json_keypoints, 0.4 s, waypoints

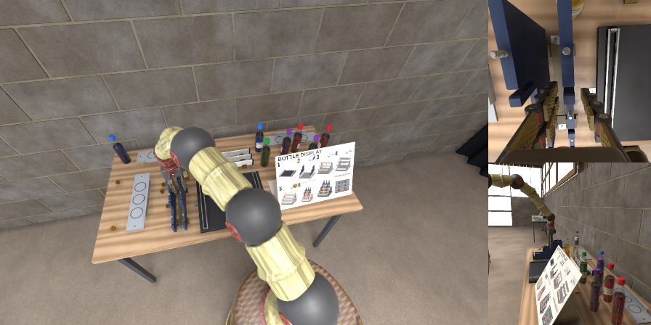R 744 132 878, -1 -1 -100, -31 -95 1, 36. Base. Camera 50 156 1836, 55 -32 -77, -50 -87 1
{"arm": {"points": [744.7, 133.0, 998.5, 752.6, 158.0, 878.1, 735.3, 105.1, 878.8]}, "base": [0.0, 0.0, 0.000]}

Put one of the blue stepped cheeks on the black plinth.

{"arm": {"points": [743.7, 133.5, 981.4, 752.2, 158.0, 861.0, 734.9, 105.1, 861.9]}}
